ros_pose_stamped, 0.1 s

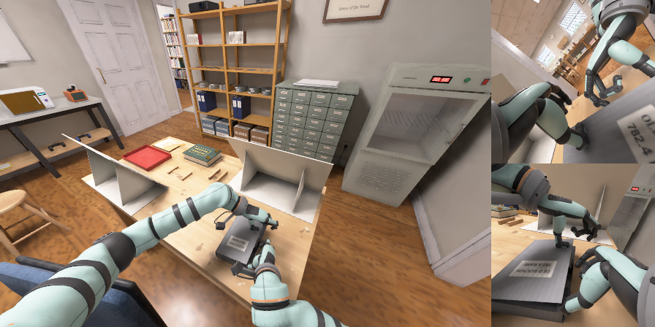R 412 31 33, 37 50 -78, 84 -54 5, 28, tips 12 11 90, 13 67 91, 5 37 63. L 480 -1 59, -1 -34 -94, 4 94 -34, 25, tips 13 -13 91, 13 -65 92, 5 -37 62. Base. Camera 156 13 574, 80 12 -59, 14 -99 -2
right_pose: {position: {x: 0.4118, y: 0.0308, z: 0.0333}, orientation: {x: -0.824, y: -0.461, z: -0.298, w: 0.137}}
right_gripper: {position: 0.0280}
right_thumb: {thumb_x: 0.0124, thumb_y: 0.0115, thumb_z: 0.0905}
right_index: {index_x: 0.0132, index_y: 0.0673, index_z: 0.0915}
right_middle: {middle_x: 0.0052, middle_y: 0.0367, middle_z: 0.0625}
left_pose: {position: {x: 0.4800, y: -0.0010, z: 0.0595}, orientation: {x: -0.021, y: -0.985, z: 0.173, w: 0.003}}
left_gripper: {position: 0.0251}
left_thumb: {thumb_x: 0.0133, thumb_y: -0.0131, thumb_z: 0.0905}
left_index: {index_x: 0.0134, index_y: -0.0651, index_z: 0.0917}
left_middle: {middle_x: 0.0052, middle_y: -0.0366, middle_z: 0.0625}
base: {forward: 0.0000, left: 0.0000, turn_left: 0.000}

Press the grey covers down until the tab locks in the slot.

right_pose: {position: {x: 0.4119, y: 0.0301, z: 0.0359}, orientation: {x: -0.821, y: -0.465, z: -0.301, w: 0.137}}
right_gripper: {position: 0.0285}
right_thumb: {thumb_x: 0.0101, thumb_y: 0.0107, thumb_z: 0.0904}
right_index: {index_x: 0.0132, index_y: 0.0665, index_z: 0.0915}
right_middle: {middle_x: 0.0052, middle_y: 0.0367, middle_z: 0.0617}
left_pose: {position: {x: 0.4798, y: -0.0011, z: 0.0596}, orientation: {x: -0.021, y: -0.985, z: 0.173, w: 0.003}}
left_gripper: {position: 0.0248}
left_thumb: {thumb_x: 0.0132, thumb_y: -0.0134, thumb_z: 0.0908}
left_index: {index_x: 0.0134, index_y: -0.0653, index_z: 0.0918}
left_middle: {middle_x: 0.0052, middle_y: -0.0366, middle_z: 0.0626}
base: {forward: 0.0000, left: 0.0002, turn_left: 0.000}
